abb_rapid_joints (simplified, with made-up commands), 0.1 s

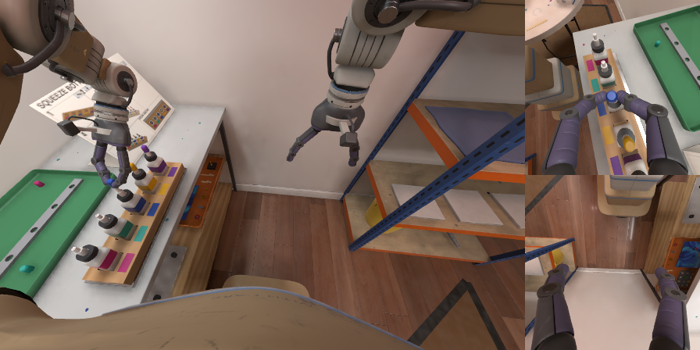R joints 121 5 -103 84 -84 31 77, 398 -100 1070, 0 0 -100, 0 100 0, 126, tips 0 -74 146, 0 74 147. L joints 124 -7 142 87 40 74 84, 309 409 1026, -62 14 -77, 23 97 -1, 10, tips 0 13 145, 0 -14 146. Torso joints 515. Base. Camera 96 9 1377, 61 7 -79, 11 -99 0
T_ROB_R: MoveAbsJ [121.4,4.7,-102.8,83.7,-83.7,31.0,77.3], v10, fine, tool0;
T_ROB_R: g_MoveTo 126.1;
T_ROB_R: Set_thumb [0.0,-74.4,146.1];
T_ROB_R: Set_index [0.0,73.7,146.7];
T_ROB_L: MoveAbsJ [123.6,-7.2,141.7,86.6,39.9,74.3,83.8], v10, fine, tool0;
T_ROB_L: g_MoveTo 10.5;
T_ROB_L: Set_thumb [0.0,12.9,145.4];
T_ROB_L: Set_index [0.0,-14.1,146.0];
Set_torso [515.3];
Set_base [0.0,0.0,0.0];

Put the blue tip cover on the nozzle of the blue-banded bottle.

T_ROB_R: Set_index [0.0,73.6,146.8];
T_ROB_L: MoveAbsJ [123.3,-7.0,141.6,86.4,39.9,74.2,83.7], v20, fine, tool0;
T_ROB_L: g_MoveTo 0.0;
T_ROB_L: Set_thumb [0.0,3.8,141.0];
T_ROB_L: Set_index [0.0,0.4,140.1];
